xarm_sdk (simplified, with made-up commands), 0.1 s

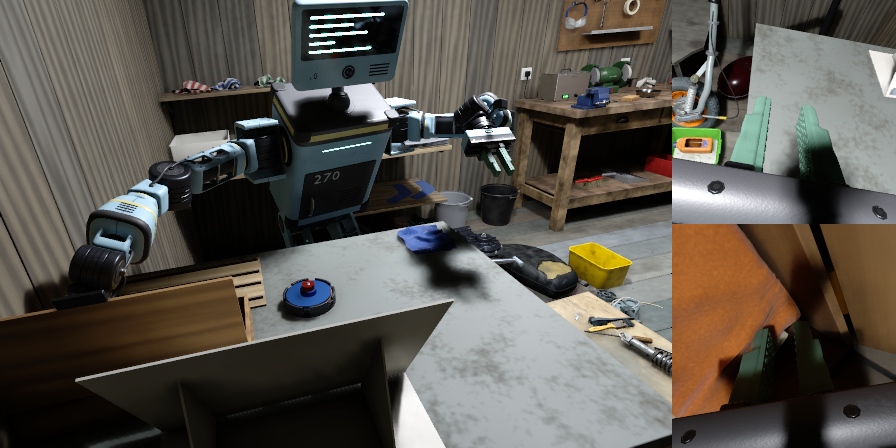R 599 -786 61, 36 -49 -79, 71 -41 57, 18. L 633 163 264, 83 -29 -47, -33 -94 1, 22. Base. Camera 1261 -553 558, -83 38 -42, 44 89 -7
right.set_servo_cartesian([598.9, -785.6, 60.6, 144.2, 11.9, 51.9])
right.set_gripper_position(136)
left.set_servo_cartesian([632.7, 162.7, 263.7, 178.5, -61.7, -17.9])
left.set_gripper_position(171)
base.move(0.0, 0.0, 0.0)

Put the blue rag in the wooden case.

right.set_servo_cartesian([598.9, -786.2, 66.2, 144.1, 11.9, 51.9])
left.set_servo_cartesian([632.9, 162.5, 264.0, 178.5, -61.7, -17.9])
